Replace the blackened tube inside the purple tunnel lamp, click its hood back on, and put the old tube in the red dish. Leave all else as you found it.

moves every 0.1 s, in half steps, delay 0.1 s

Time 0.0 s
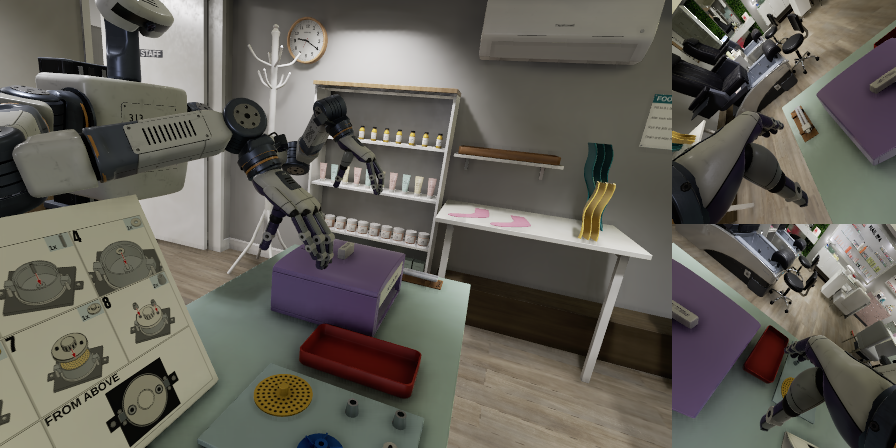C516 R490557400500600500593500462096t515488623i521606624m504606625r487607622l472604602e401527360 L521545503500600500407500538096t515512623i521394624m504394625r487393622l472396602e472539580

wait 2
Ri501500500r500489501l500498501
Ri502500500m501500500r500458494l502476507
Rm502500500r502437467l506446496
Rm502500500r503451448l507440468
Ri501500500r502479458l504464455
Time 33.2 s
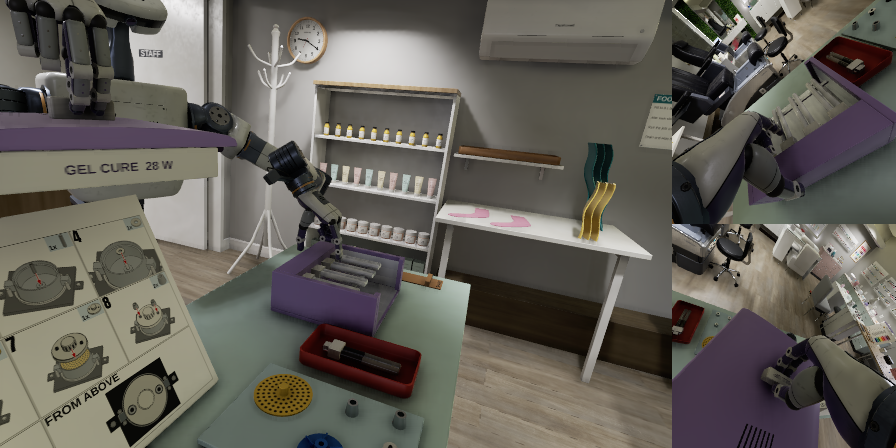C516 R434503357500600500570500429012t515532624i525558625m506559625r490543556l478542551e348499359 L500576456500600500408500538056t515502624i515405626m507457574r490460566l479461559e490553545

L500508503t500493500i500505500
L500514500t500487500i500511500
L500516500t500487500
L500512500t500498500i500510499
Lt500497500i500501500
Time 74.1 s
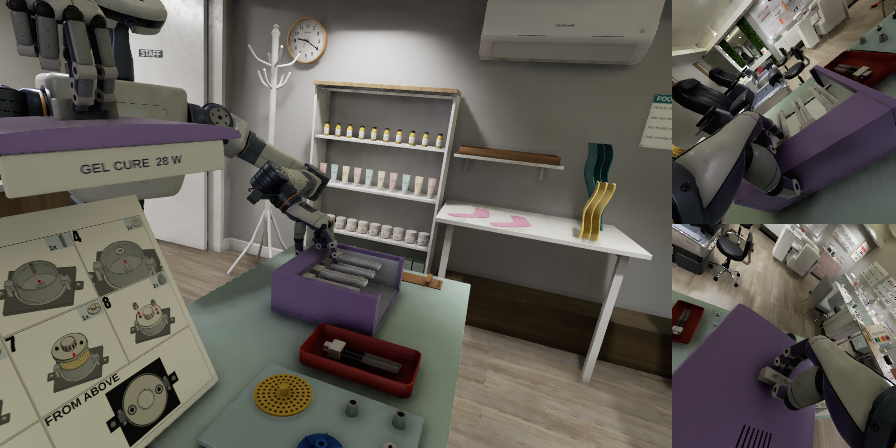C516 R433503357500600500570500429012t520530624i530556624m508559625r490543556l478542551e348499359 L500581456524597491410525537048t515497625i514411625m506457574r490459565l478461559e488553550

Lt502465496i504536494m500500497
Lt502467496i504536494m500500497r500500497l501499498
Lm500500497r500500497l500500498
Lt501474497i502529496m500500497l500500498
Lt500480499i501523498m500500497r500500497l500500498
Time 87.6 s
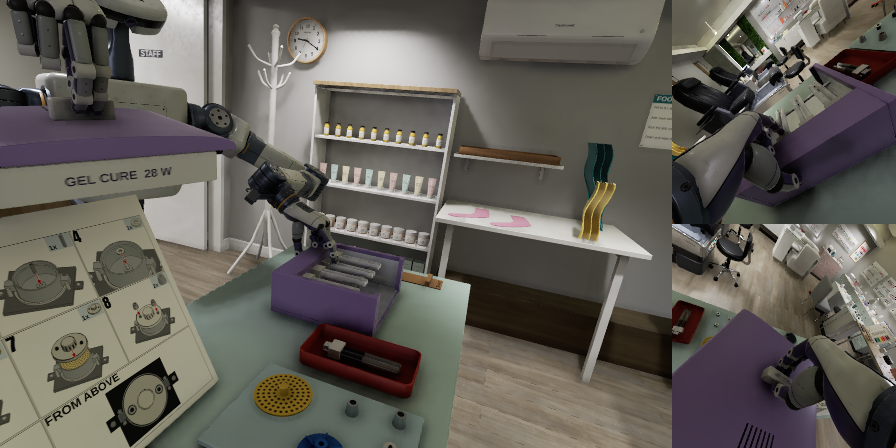C516 R434503357500600500570500429012t516532624i523559626m507560625r490543556l478542551e348499359 L499582457523597491410525536043t517489625i518407625m506456570r490459562l479460556e487553551

L500500497t501494500i500508501
L504494495t500500501i500500501
L507490495t500502500i500498500
L507490495t500503500i501495499
L505494497t500508500i500494500m500500501r500500501l500500501
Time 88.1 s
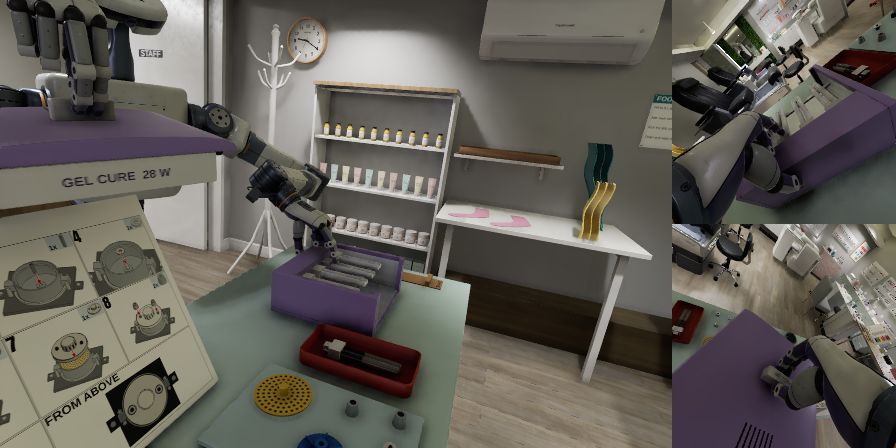C516 R434503357500600500570500429012t516532624i523559626m507560625r490543556l478542551e348499359 L499580456522597491410524537049t516495625i518404625m506456570r490459562l479460556e488553550

Lt499509499i498498500m500500503r500500502l500500502
L502504501t499508499m500500503
Lt500503499i498502500m500500503r500500502l500500502
L499506502t500501500r500500502
Li499501500
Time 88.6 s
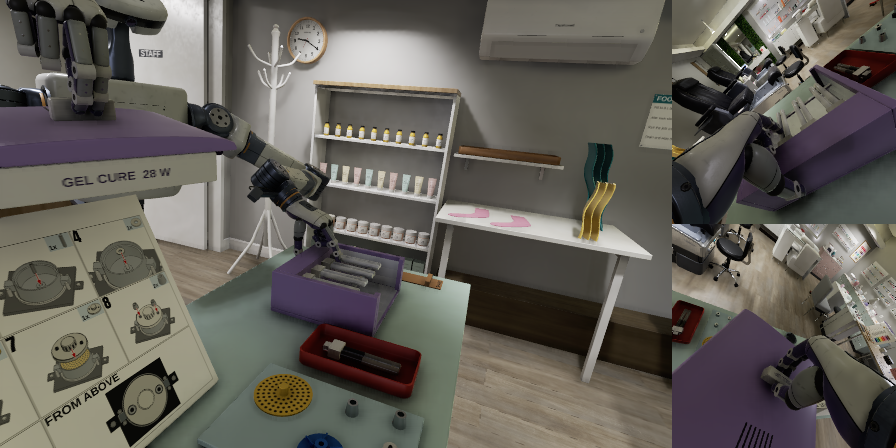C516 R434503357500600500570500429012t516532624i523559626m507560625r490543556l478542551e348499359 L500581456522597491410524537059t515503624i516403625m506457574r490460565l479461559e488553550

L500504500
hold
hold
hold
L500502500t500489500i500513500
L498504499
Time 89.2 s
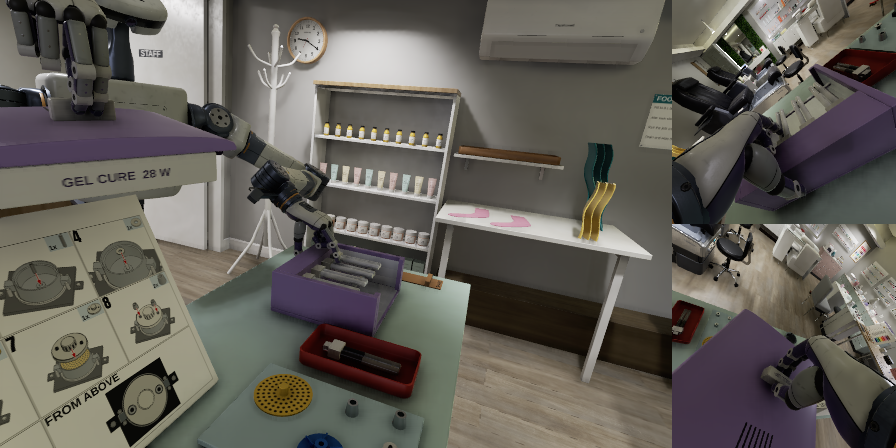C516 R434503357500600500570500429012t516532624i523559626m507560625r490543556l478542551e348499359 L500581456522597491410524537054t515501625i515407625m506457574r490459566l479461559e488553550

Lt500490500i500512500
Rt502527489i498483492 Lt500503500i500513500
Lt501498500i501505500
Lt501491500i501509500m500500498r500500498l500500498
Rt503527489i496485494m498488494 Lt500492500i501508500m500500497r500500497
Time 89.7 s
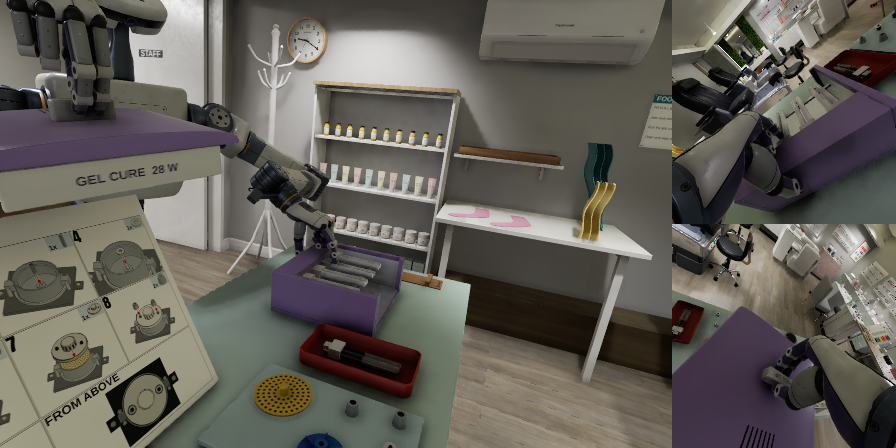C516 R434503357500600500570500429012t515532624i525558625m508560625r490543556l478542551e348499359 L500581456523597491410525537047t515497625i514412625m506457574r490459565l479460559e488553550

Lt500493500i501510500m500500497l500500497
Lm500500497r500500497
Lm500500497l500499498
Lt500493500r499499498
hold
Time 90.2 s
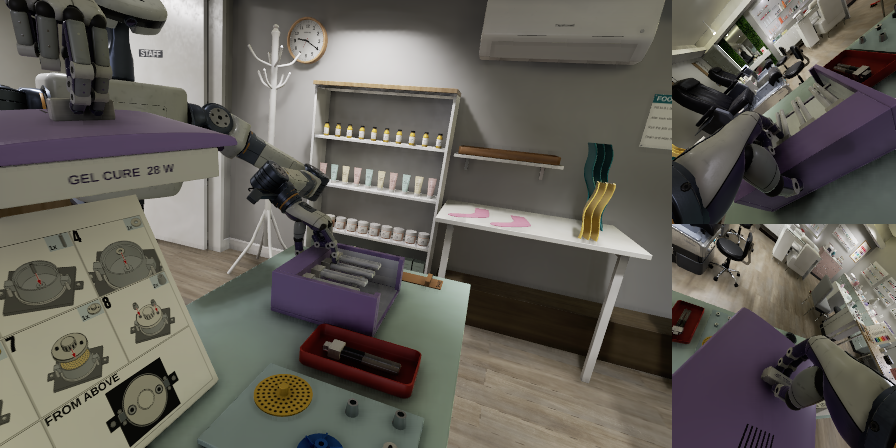C516 R434503357500600500570500429012t515532624i524559625m506560625r490543556l478542551e348499359 L500581456523597491410525537047t515496624i514412625m506456569r490459561l478460555e488553550

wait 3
L499506502
L499510502m500500501r500500501l501501500
L496512502l501501501
L495512503m500500501r500500501
L495514503i501512500m500500501r500500501
L493514502i501513501
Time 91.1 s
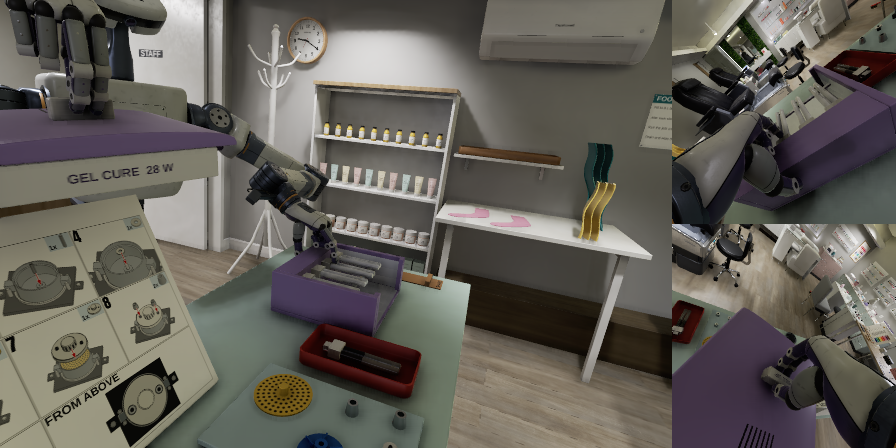C516 R434503357500600500570500429012t515532624i524559625m506560625r490543556l478542551e348499359 L499582456524597490410526536046t515494624i514410625m506457569r490459562l479460556e487553550

L492514503
L490514505
L490514505
L490514505
L490514505
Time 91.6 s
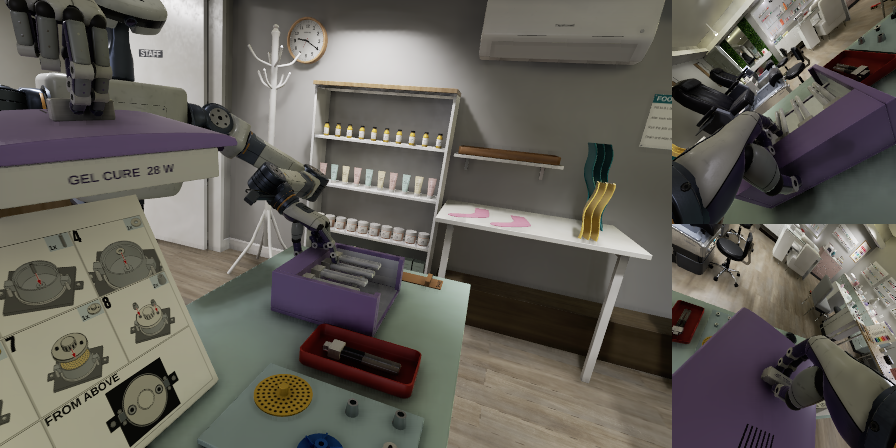C516 R434503357500600500570500429012t515532624i524559625m506560625r490543556l478542551e348500359 L498582457524597490411526536044t515491624i514406625m506457570r490459562l479460556e487554551

L490514505
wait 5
L492512503
Rt504527489i497484493m499489495
Lt500498500i501517501
hold
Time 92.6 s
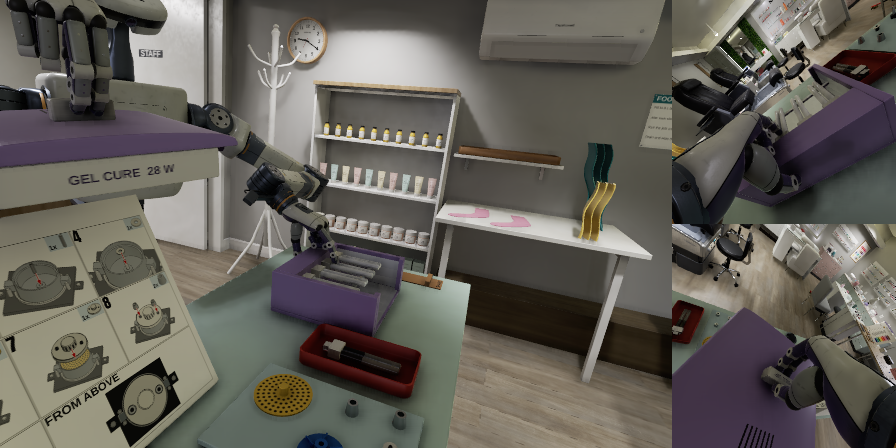C516 R434503357500600500570500429012t516532624i524559625m506560625r490543556l478542551e348499359 L498582457524597490411526536044t515489624i514404624m506457570r490459562l479460556e487554551

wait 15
L490514505
L486514507
L483516507
L483516507
L483514507
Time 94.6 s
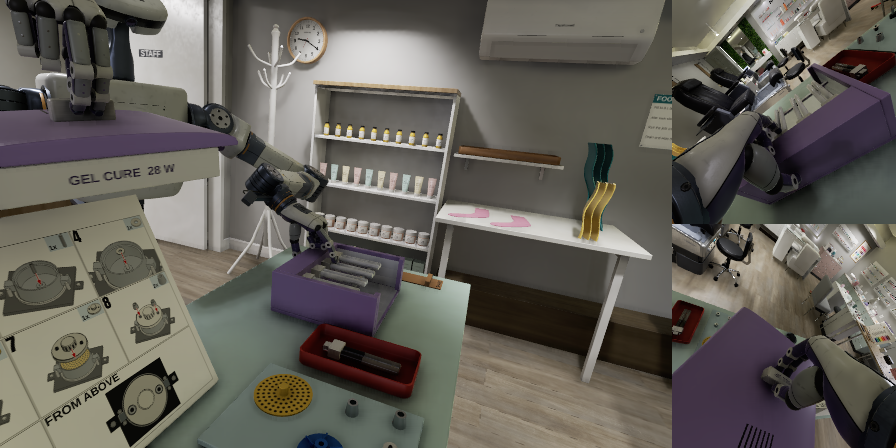C516 R434503357500600500570500429012t516532624i524559625m506560625r490543556l478542551e348499359 L497583457524596490411526536045t515488624i514401623m506457570r490459562l479460556e487554551

L483514507
L486514507
hold
Lt500499500i501525502
Lt501497500i502526502
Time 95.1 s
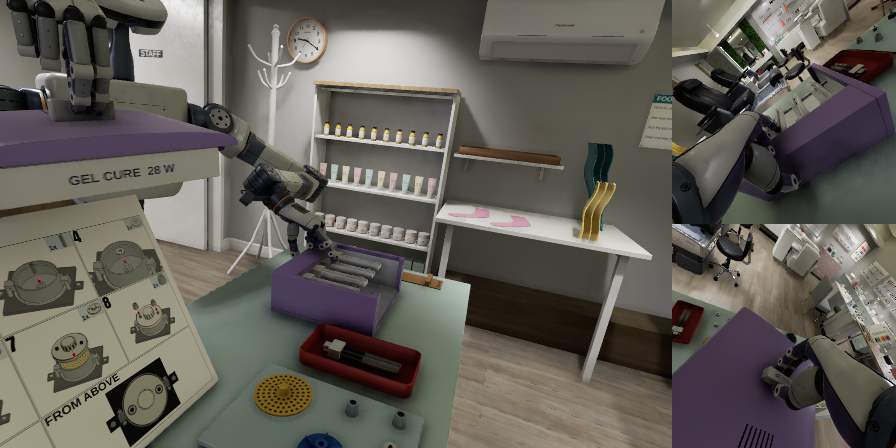C516 R434503357500600500570500429012t516532624i524559625m506560625r490543556l478542551e348499359 L496583458525596490411527536045t515488624i514399623m506457570r490459562l479460556e486554551

Lt501496500i502526502
Lt500496500i502526502m500500499r500500499l500500499
Lt500495500i502528502
Lt500495500i502529501m500500499
Lt500495499i502530500m500500499r500500499
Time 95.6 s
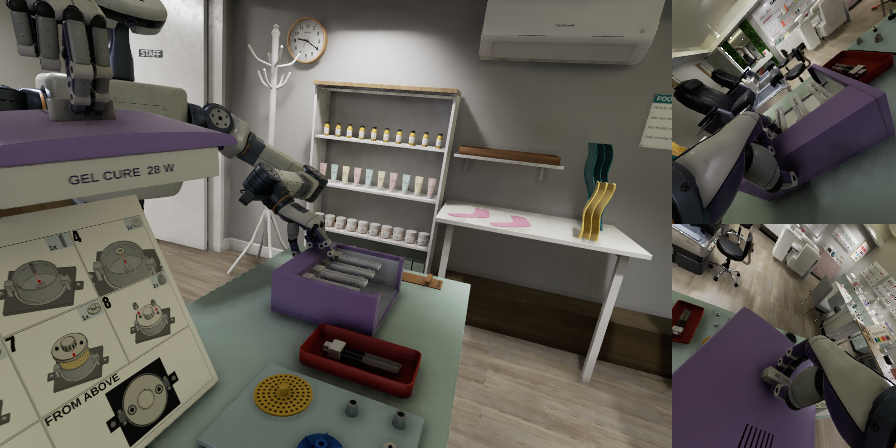C516 R434503357500600500570500429012t516532624i524559625m506560625r490543556l478542551e348499359 L496582458525596490411527536037t515481624i514402624m506457569r490459561l478460555e486554551

Lt500495499i502531500r500499499l500499499
L490518505t501494499i503532500m500500499
Lt501493499i503533499m500500499r500499499
Lt501492499i503535499l501500499
Lt501491498i503536498m500499499r500500499
Lt500490498i503537498m500499499
Lt500489498i503539498m500500499r500500499
Lt501488497i504540497m500500499l500500499
Lt501486497i504541496m500500499r500499499
Lt501485497i504542496m500500499
Lt501484496i504543495m500500499r500500499l500499499
Lt501483496i504545495m500500499r500500499
Rm499490496 Lt501482496m500500499
Lt501481495i504547494r499499499
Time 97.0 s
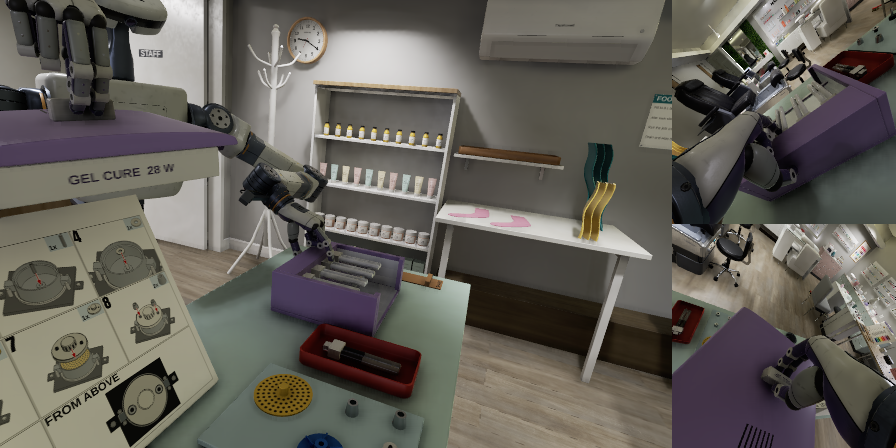C516 R434503357500600500570500429012t516532624i524559625m506560625r490543556l478542551e348499359 L496582458526596490411528536033t516478624i514404624m506456565r490458558l478459552e486554551

Lt501480495m500499499
Lt502479494i505549493m500499499l500500499
Lt502478494i505550493r500500499
Li505550492m500500499
hold
Lt501481495i503541496
L497512500t501492498i501519501
L504506498t500501500i500499500m500500501
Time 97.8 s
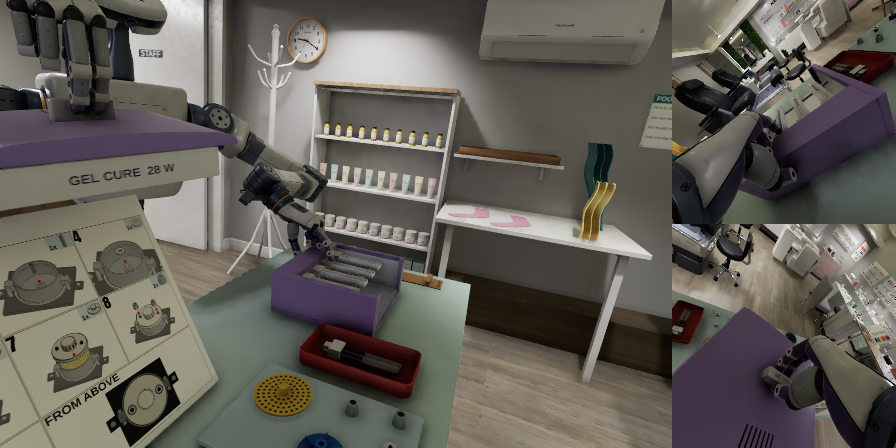C516 R434503357500600500570500429012t516532624i524559625m506560625r490543556l478542551e348499359 L496582458525596490411527536033t516477624i514403624m506455563r490457556l478459551e486554551

L511500496t500503500i500497500e507490495
L517492493t500504500i501495500e510488495
L517486493
L511478496
L504468498t500495499i500502500
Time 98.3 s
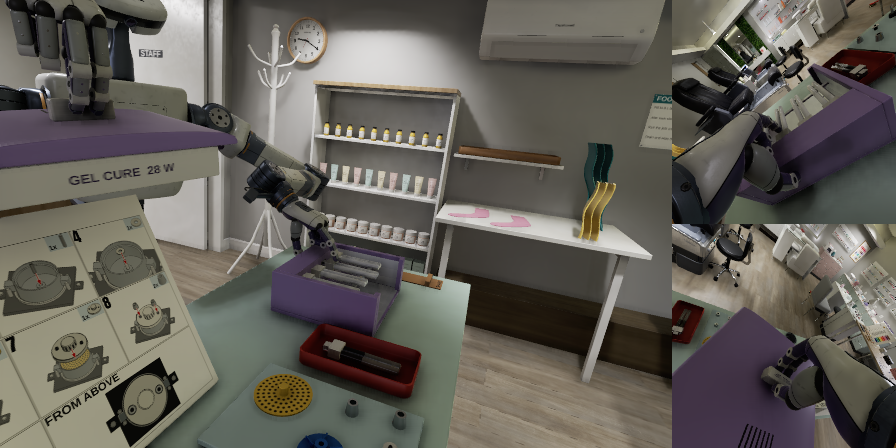C516 R434503357500600500570500429012t516532624i524559625m506560625r490543556l478542551e348499359 L498581457523597491410524537046t516487624i515398624m506455564r490457556l478459551e488553550

L503462500t501492499i500506500
L504464498503500508500t501491499i500507500
L508472497507500517500t501491499
L508476497509500523500t500490500
L505482497510500528500t500498501i500502501m500500501r500500501l500500501
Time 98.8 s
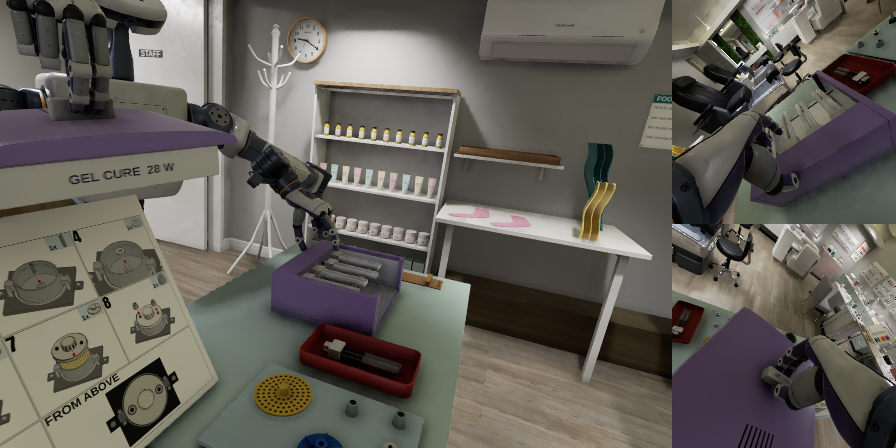C516 R434503357500600500570500429012t516532624i524559625m506560625r490543556l478542551e348499359 L499573457515599494409516538036t517481623i515405624m506455564r490457556l478459551e491550547

L503486500510500522500t499512501i500504501m500501505r500501502l500500503
L503488500507500517500t499514500i500505501m500501507r500502506l500501503
L500494500503500508500t499511500i500504501m500501507r500501504l501502506
L500498500t499506500m500500505
Lm500500503r500500502
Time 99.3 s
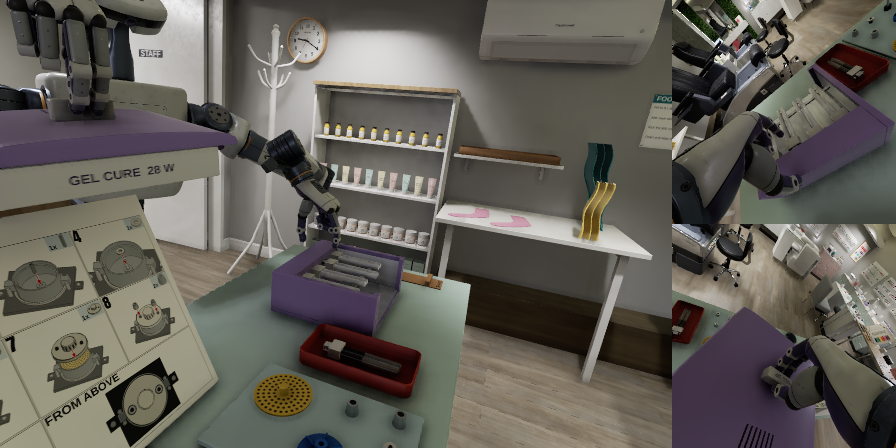C516 R434503357500600500570500429012t516532624i524559625m506560625r490543556l478542551e348499359 L499570457500600500408500538044t516492624i515410625m506456571r490459561l478460555e492549543

Li500501500r500500502l501500502
Lr500500502
L500500500500514500500t500491500i500510500r500501503
L500502500500550500500t500488500i500512500
L500502503500582500500t500489500i500512500
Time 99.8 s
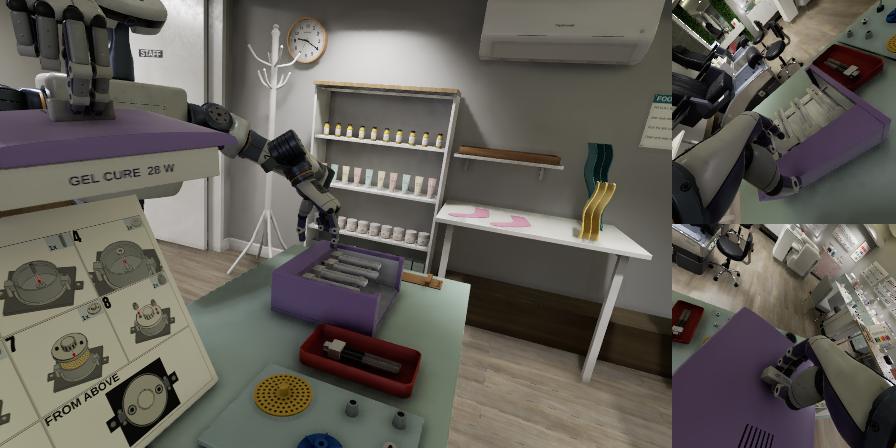C516 R434503357500600500570500429012t516532624i524559625m506560625r490543556l478542551e348499359 L499570456500600501414500550035t515487624i515420625m506456574r490460566l479461559e492547547

L500500503500598500500t500492500i500505500
L500498503499600502500t500498500i500504500
Rt503527490i497483493 L501498498499600502500t500498500
L501498498497600500500t500497499i500506499
L501498498497600500500t500499500i500501500
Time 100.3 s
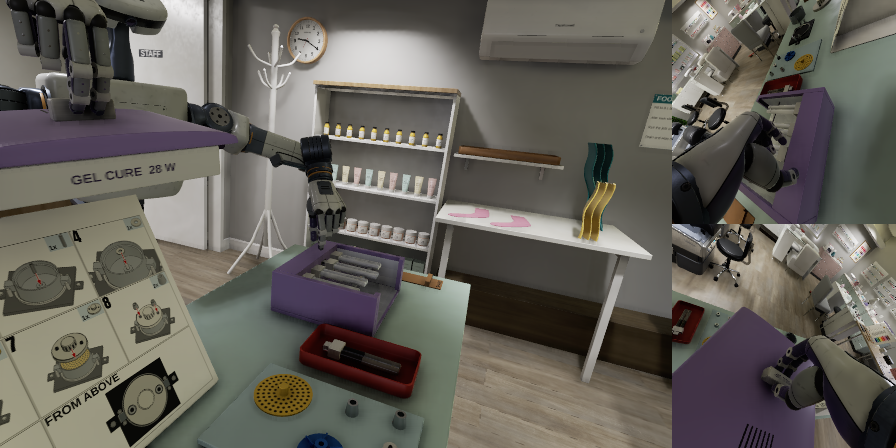C516 R434503357500600500570500429012t515532624i525558625m506560625r490543556l478542551e348499359 L498570457501600501482499598023t515480624i515427625m506456574r490460566l479461559e489536561

L504498498497586503500
L508500497498552509500
L515504495503522515500
Rt505528489i495485494 L522506493507510522500
L528506490509510526500
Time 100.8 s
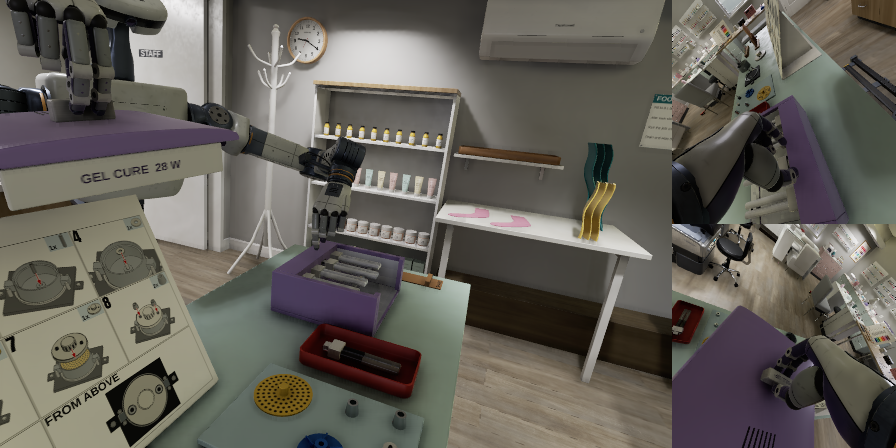C516 R434503357500600500570500429012t515531624i525558625m506560625r490543556l478542551e348499359 L501571456491600503525500597023t515480624i515427625m506456574r490460566l479461559e492541553

L532508488511512530500
Ri497483492 L533508486511514533500
L533508486509514532500
L529510488509512526500
L521514491507508519500
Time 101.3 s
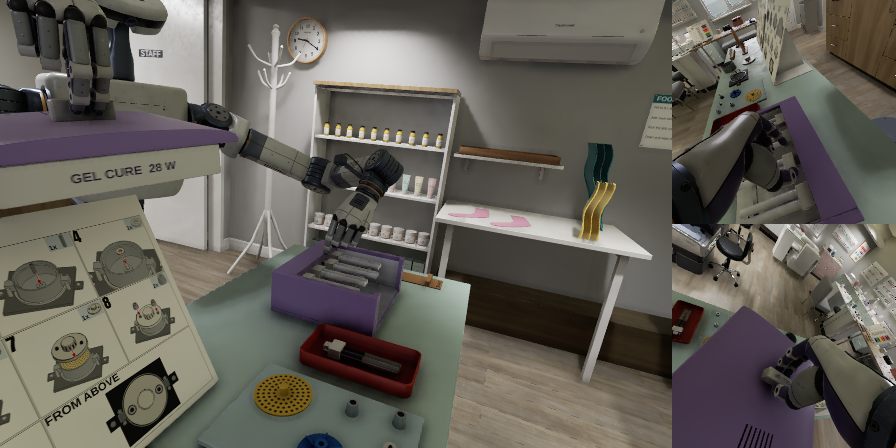C516 R434503357500600500570500429012t516531624i524558625m505559625r490543556l478542551e348499359 L508573453466593513536500593023t515480624i515427625m506456574r490460566l479461559e495546536

L511520496505504512500
L506530500
L500534500
L500536500
L500528500
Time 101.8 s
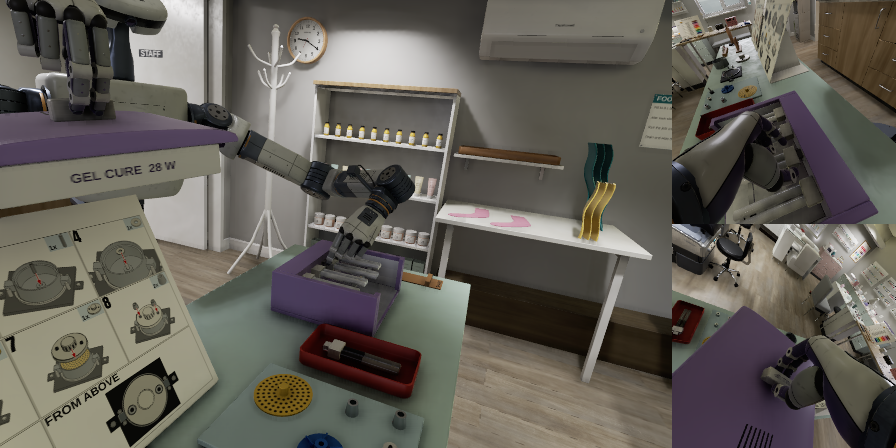C516 R434503357500600500570500429012t516531624i524558625m505559625r490543556l478542551e348499359 L509580453461591516538500593023t515480624i515427625m506456574r490460566l479461559e495549532

L500516500
hold
hold
Lt500496500i500503500
Lt500495500i500505500
Lt500495500i500505500
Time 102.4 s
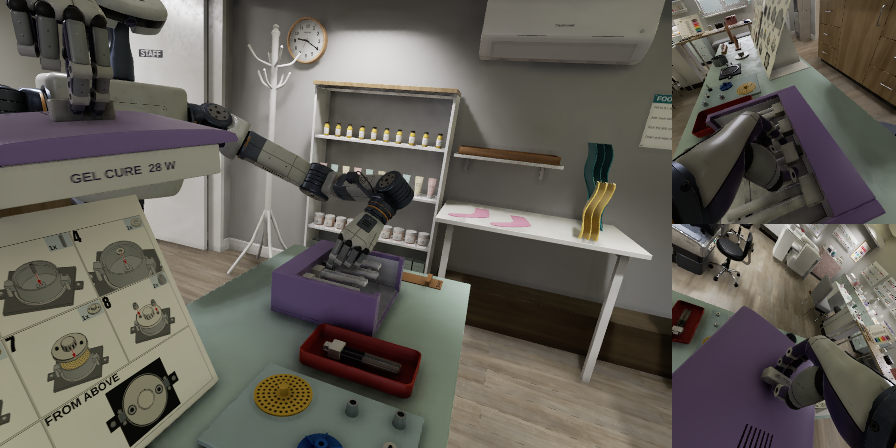C516 R434503357500600500570500429012t516531624i524558625m505559625r490543556l478542551e348499359 L509582452461591516538500593019t515477624i515430625m506456574r490460566l479461559e495550532

hold
Lt501487497i501513497m500500498r500500498l500500499
Lt502475492i503524492m500500497r500500497l500500497
Lt503474491i504525491m500500497r500500497
Lt502477493i504523492m500500497r500500497l501500497
Lt501480495i503521494m500500497r500500497
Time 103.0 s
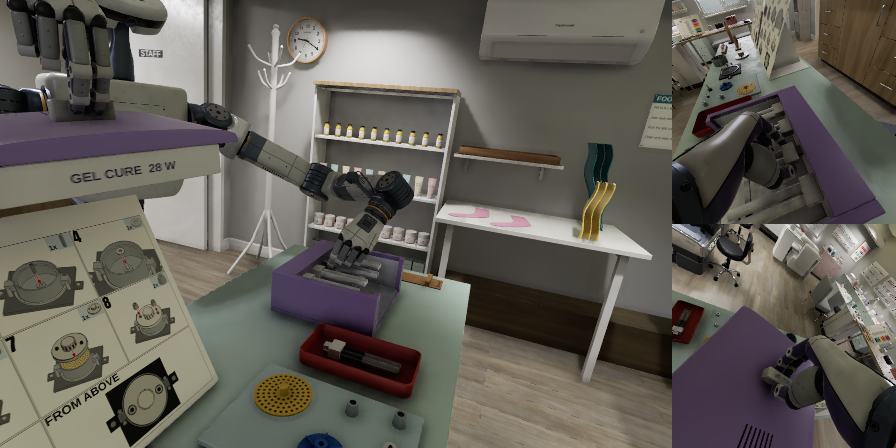C516 R434503357500600500570500429012t516531624i524558625m505559625r490543556l478542551e348499359 L509582453461591516538500593014t515473624i515432625m506456571r490460563l479461557e495550532

L507498498t501483495i502518494m500500497r500500497l501499498
L514500496t501486496i502515496m500500497r500500497l500500498
L512500495500502500500t501490497i502511497m500500497l500500498
Lt501491498i501509498m500500497r500499498l500500498
Lt501490498i501510498m500500497r500499498l500499498
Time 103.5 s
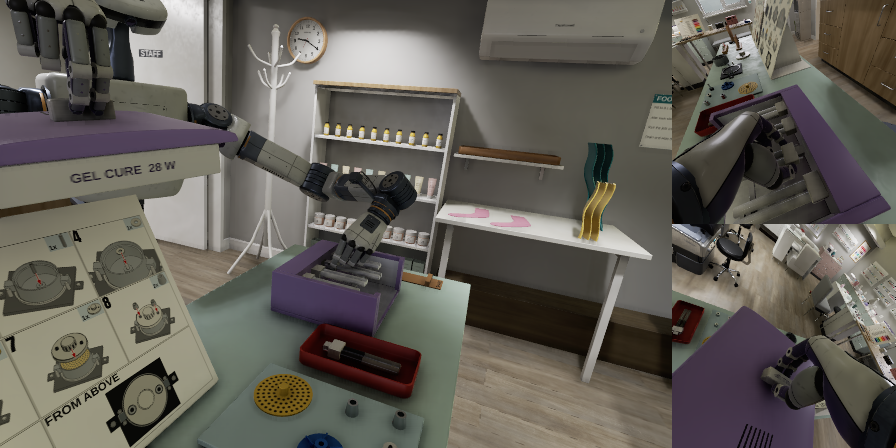C516 R434503357500600500570500429012t516531624i524558625m505559625r490543556l478542551e348499359 L511582452461591516538500592015t515475624i515433625m507456566r490460559l479460553e495549530

Lt502486497i502513497m500499498
Lm500499498r500499499l500499499
L500500500500498500500t501488498i502512497l500499499
L496500502500496500500t500489498i501511497r500499499
L493500502500494500500t501490498r499499499
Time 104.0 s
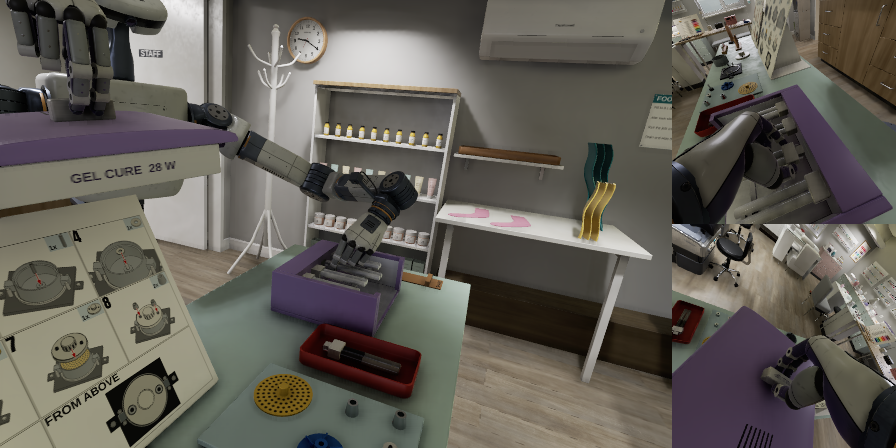C516 R434503357500600500570500429012t516531624i524558625m505559625r490543556l478542551e348499359 L511582452461591515537500593016t515474624i515432625m507455562r490459557l478458551e495549531

L490500505t501491498i501509498r499498499
L490500505t501493498i501507498
Rt503528489m500491497 L490500505m500500501r500499501l500500501e499494513
L489500504m500500502r500500501l501500501
L490500505t501489498i502510498
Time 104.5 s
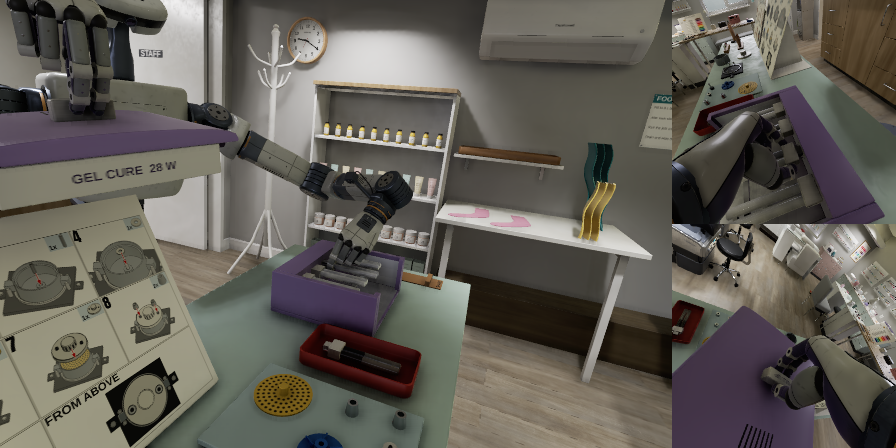C516 R434503357500600500570500429012t515532624i524558625m506560626r490543556l478542551e348499359 L509582453461591515535500593016t515475624i515432625m507455563r490457557l478458552e494549534

L490500505t501483496i502516496
Lt502479494i503520494
Lt502481495m500500499
Lt501483495i502517495r500500499l500500499
Lt501485496i502516496
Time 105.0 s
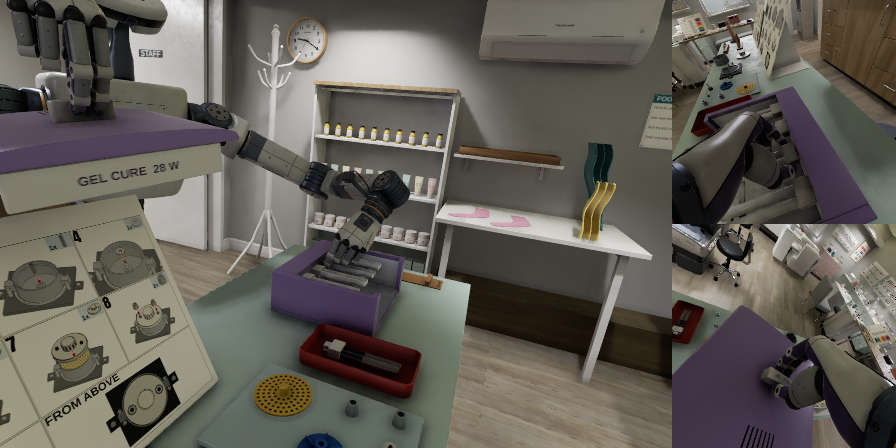C516 R434503357500600500570500429012t515532624i524558625m506560626r490543556l478542551e348499359 L508582453461591515536500593015t515474624i515432625m507455564r490457557l478458552e494549535

Lt501484496i502517495
Lt503474491i505526490
Lt504468487i506532486
Rt504527489m499490495 L497502500t504467487i505533486
L496504502
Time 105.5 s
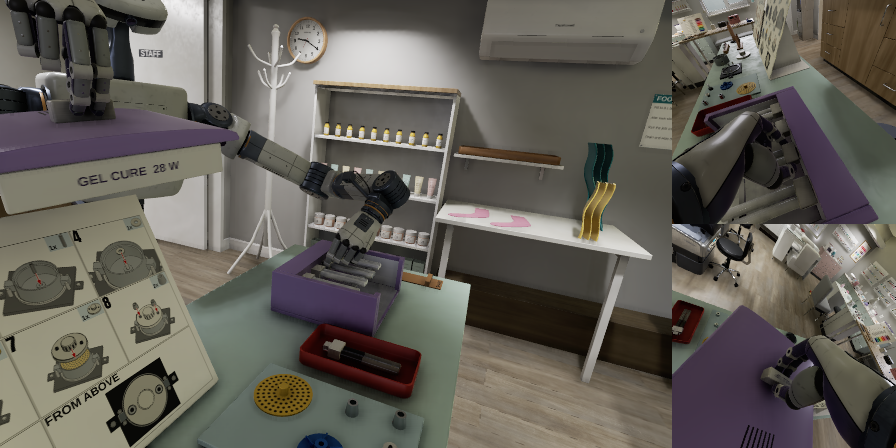C516 R434503357500600500570500429012t515532624i524558625m506560626r490543556l478542551e348499359 L508582453461591515536500593014t515473624i515433625m507455563r490457556l478458551e494549535

L493506502
L492508503
L489508504
L486510507
L483512507
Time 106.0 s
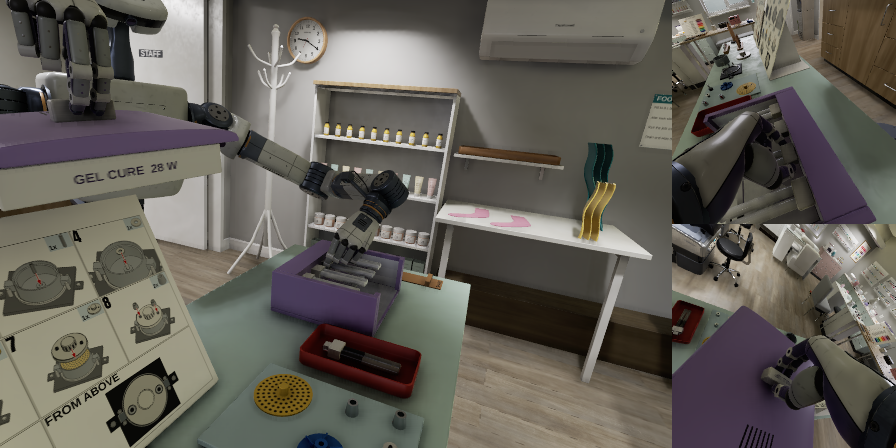C516 R434503357500600500570500429012t515531624i524558625m505559625r490543556l478542551e348499359 L507582454461591514535501594014t513473624i515433625m507455563r490457556l478458551e494549536

L483512507
L483512507
hold
hold
hold
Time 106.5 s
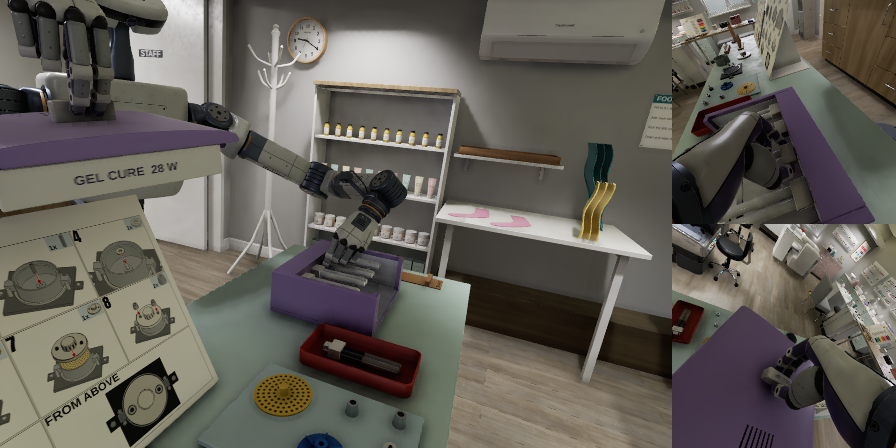C516 R434503357500600500570500429012t515531624i524558625m505559625r490543556l478542551e348499359 L507582454461591514535501594014t513473624i515433625m507455563r490457556l478458551e494549537

L485514505
L483518507
hold
L481520507
L479520509
L479520509
hold
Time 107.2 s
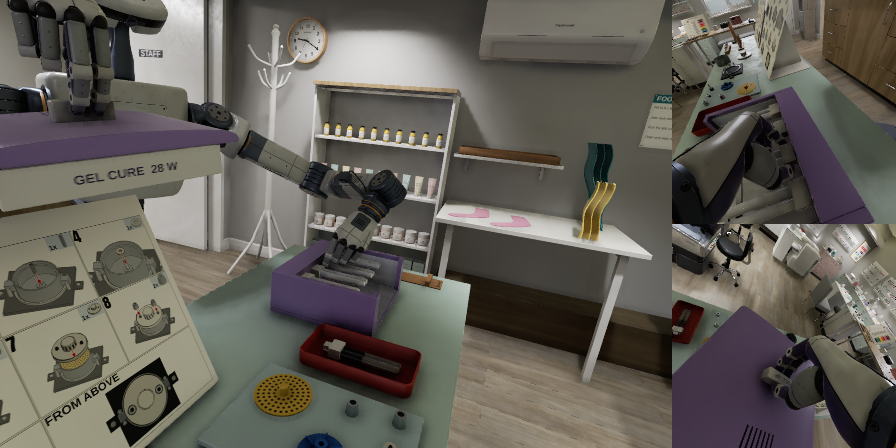C516 R434503357500600500570500429012t515531624i524558625m505559625r490543556l478542551e348499359 L506582454462591513534501594014t512473624i515433625m507455563r490457556l478458551e494549538

hold
L485516505
L490512502
L496506502
L500502500
L501500498
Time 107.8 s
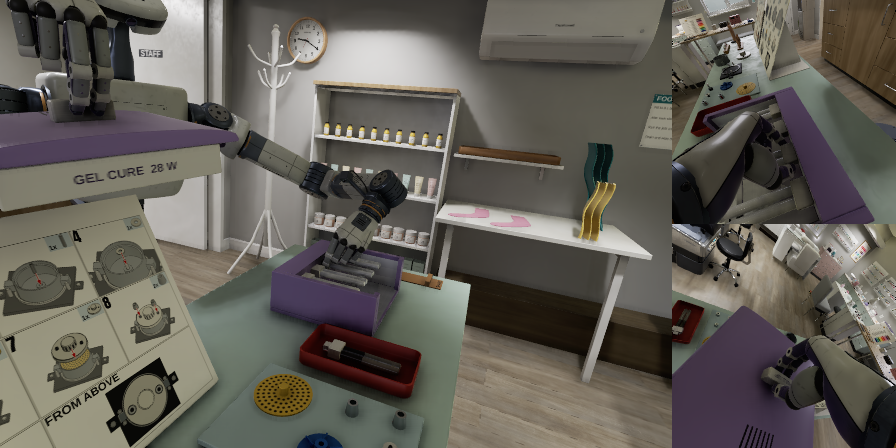C516 R434503357500600500570500429012t515531624i524558625m505559625r490543556l478542551e348499359 L507582454461591514535500594014t513473624i515433625m507455563r490457556l478458551e494549537

Rt505528489i496482492m500491496 L503500500
hold
L501500498
hold
Lt503467487i506532487m500500499
hold
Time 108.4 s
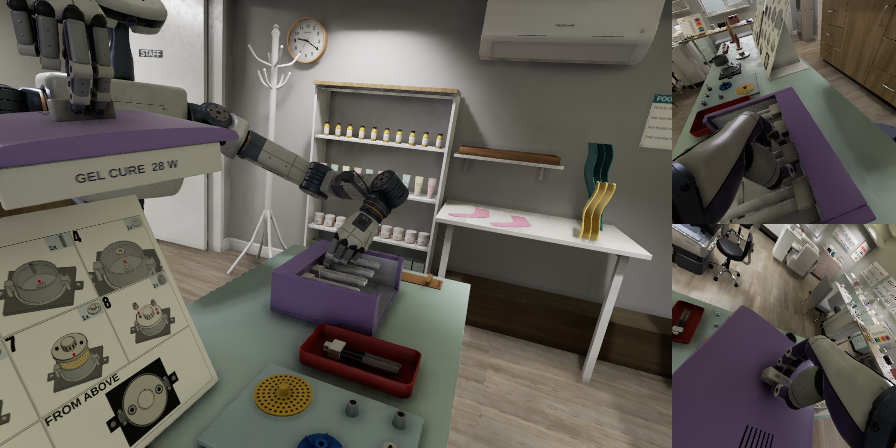C516 R434503357500600500570500429012t516531624i525558625m506559625r490543556l478542551e348499359 L507582454461591515536500593014t514473624i515433625m507455562r490457556l478458551e494549535

Lt501483495i503517495
Lt501500500i500501500m500500501
Lt500502500i500498500
Lt500503500i500496500
Lt500506500i500494500m500501503r500501502l500501501
Li500495500m500501506r500503503l501503503
Lt500503500m500501507r500502506l501502505
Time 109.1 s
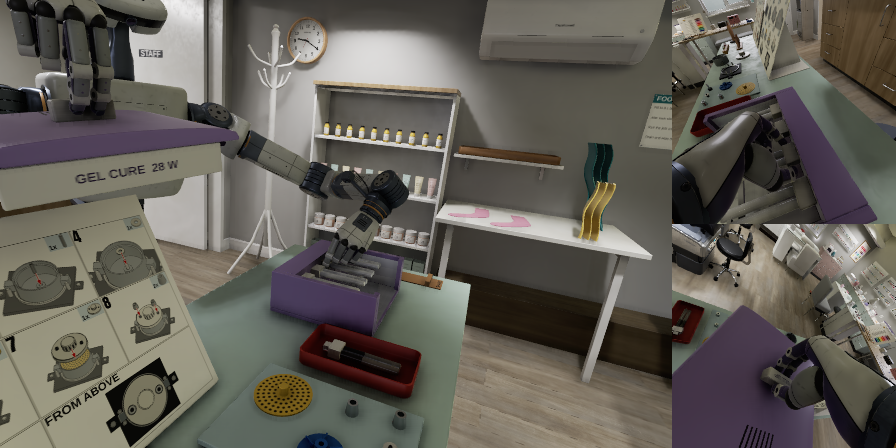C516 R434503357500600500570500429012t516531624i525558625m506559625r490543556l478542551e348499359 L507582453461591515536500593021t515479624i515429625m507456566r490459558l478460552e494549535

L500502500m500500506r500501504
L500496500i500496500m500500504l500500502
L500484500m500500503r500500502l500500502
L500464500i499496501r500500502
L500442500t501500500i500500501r500500502
